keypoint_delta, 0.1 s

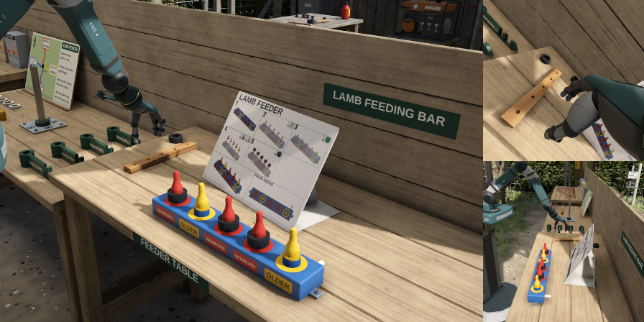R -293 566 1439, 0 100 -1, 61 1 79, 73, tips 15 2 125, 24 91 126, 6 91 125. Base. Camera 698, 0 41 91, 100 -1 0

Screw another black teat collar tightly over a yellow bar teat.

R490516511500500497502499506t500500500i500500500 B500500500
